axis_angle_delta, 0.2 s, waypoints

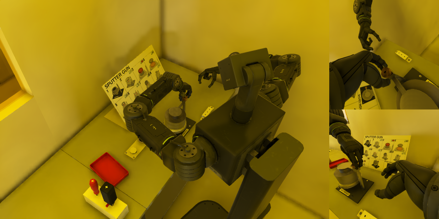R 469 -331 182, -17 67 -72, 93 35 10, 42, tips 13 12 104, 20 67 105, 5 67 105, -8 34 56, -18 33 50. L 468 -175 179, 0 2 -100, -6 100 2, 29, tips 7 -19 104, 19 -62 106, 5 -59 105, -9 -35 48, -19 -35 44. Base. Camera -236 588 1249, 50 -44 -75, -66 -75 0

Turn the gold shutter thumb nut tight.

right position: 0.0 -0.1 0.0; gripper: 4.1; thumb: 0.0 0.0 0.0; index: 0.0 0.0 0.0; middle: 0.0 -0.1 0.0; ring: 0.0 0.0 0.1; little: 0.0 0.0 -0.1
left position: -0.1 -0.1 0.0; rotation: -0.01 0.00 1.00 45.6; gripper: 3.3; thumb: 0.5 0.2 0.0; index: 0.1 0.0 0.0; middle: 0.0 -0.4 0.0; ring: 0.0 0.1 0.6; little: 0.1 0.3 0.5
base: 0.0 0.0 0.0
